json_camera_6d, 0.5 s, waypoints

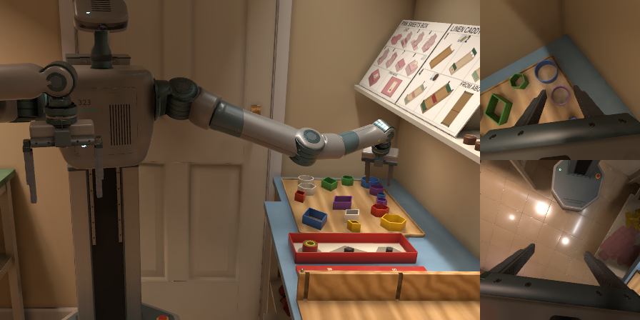R -390 77 1118, -4 95 30, 95 -6 32, 128. L 540 80 1938, 14 70 70, 93 14 -33, 69. Base. Camera 694, 4 -95 -30
{"right": {"position": [-0.390, 0.077, 1.118], "rotation": [-0.321, -0.295, 0.900, 0.946, -0.062, 0.317], "gripper": 0.128}, "left": {"position": [0.540, 0.080, 1.938], "rotation": [0.325, -0.704, 0.632, 0.935, 0.139, -0.327], "gripper": 0.069}, "base": [0.000, 0.000, 0.000]}

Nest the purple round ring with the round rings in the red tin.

{"right": {"position": [-0.390, 0.077, 1.118], "rotation": [-0.321, -0.294, 0.900, 0.946, -0.063, 0.317], "gripper": 0.128}, "left": {"position": [0.538, 0.109, 1.946], "rotation": [0.325, -0.710, 0.625, 0.935, 0.140, -0.326], "gripper": 0.069}, "base": [0.000, 0.000, 0.000]}
